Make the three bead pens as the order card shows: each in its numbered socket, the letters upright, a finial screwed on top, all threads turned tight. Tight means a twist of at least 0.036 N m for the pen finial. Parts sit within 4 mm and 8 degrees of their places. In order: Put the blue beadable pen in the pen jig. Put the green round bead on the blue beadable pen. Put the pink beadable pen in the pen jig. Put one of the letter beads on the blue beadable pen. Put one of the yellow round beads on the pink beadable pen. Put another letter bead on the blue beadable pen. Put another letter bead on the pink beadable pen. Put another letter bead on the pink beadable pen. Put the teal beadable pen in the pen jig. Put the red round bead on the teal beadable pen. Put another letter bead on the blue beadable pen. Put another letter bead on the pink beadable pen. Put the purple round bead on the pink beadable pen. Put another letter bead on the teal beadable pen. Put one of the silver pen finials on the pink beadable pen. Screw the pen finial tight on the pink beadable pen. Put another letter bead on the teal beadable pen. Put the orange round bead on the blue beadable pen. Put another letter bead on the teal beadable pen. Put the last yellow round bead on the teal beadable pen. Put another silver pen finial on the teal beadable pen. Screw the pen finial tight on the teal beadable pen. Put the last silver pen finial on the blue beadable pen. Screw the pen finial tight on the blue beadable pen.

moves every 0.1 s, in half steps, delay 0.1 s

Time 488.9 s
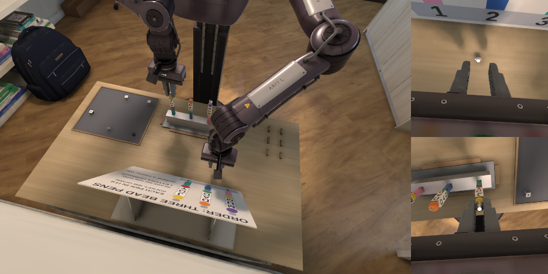C559 R478635375500600501406500535011e415529387 L521669319500600500403500522028e577564352

R498498502498606500500e490520501
R498500502498606502500
R500500502500606500500
R500498502500606500500e492520501
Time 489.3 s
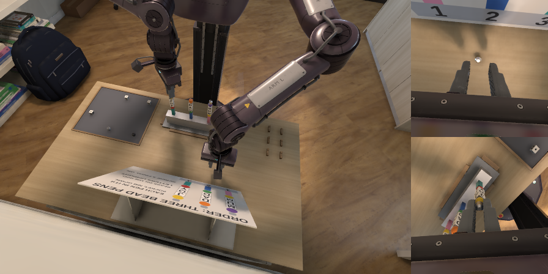C559 R477635375500600500461500592011e412534387 L521669319500600500403500522028e577564352

R500498502500606500500
R500498502500606500500
R500500502500606500500e494514501
R500500502500606500500e506490497
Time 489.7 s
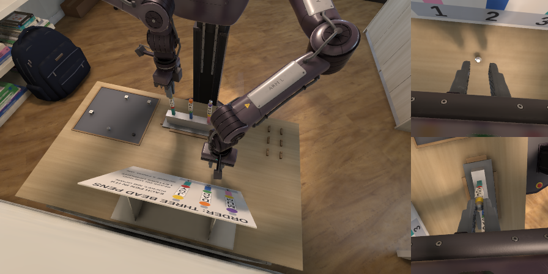C559 R477635375500600500540500592011e411539388 L521669319500600500403500522028e577564352

R500498502500606500500
R500498502500606500500e498508500
R500500502500582500500
R500498502498540500500
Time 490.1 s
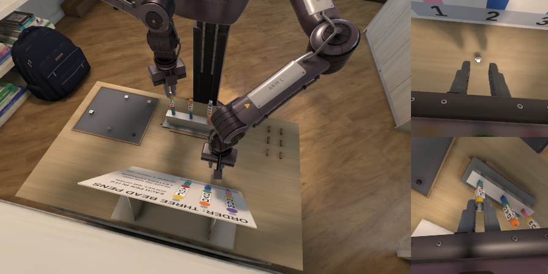C559 R478635375500600500593500536011e411539387 L521669319500600500403500522028e577564352

hold
hold
hold
R500500500500500500510
R500500500500500500509
